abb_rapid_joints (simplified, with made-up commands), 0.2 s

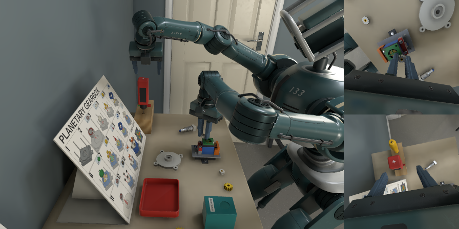R joints 121 -4 -126 29 -71 115 -67, 577 -170 276, -4 -50 -87, -100 7 1, 74. L joints 103 12 -94 102 -78 86 -44, 376 -25 83, 0 0 -100, 73 -68 0, 18. Torso joints 314. Base. Camera 577 743 576, -9 -88 -47, -100 9 3
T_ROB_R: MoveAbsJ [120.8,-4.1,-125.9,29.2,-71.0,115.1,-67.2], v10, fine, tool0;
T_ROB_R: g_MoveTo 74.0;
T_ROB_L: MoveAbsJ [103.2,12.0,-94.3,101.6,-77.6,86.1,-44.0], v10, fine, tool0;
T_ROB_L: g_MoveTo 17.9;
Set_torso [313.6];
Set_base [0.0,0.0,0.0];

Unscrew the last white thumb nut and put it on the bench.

T_ROB_R: MoveAbsJ [120.7,-4.2,-125.9,29.1,-71.0,115.1,-67.2], v10, fine, tool0;
T_ROB_L: MoveAbsJ [104.6,12.1,-95.8,101.6,-76.4,84.7,-15.0], v30, fine, tool0;
T_ROB_L: g_MoveTo 12.1;
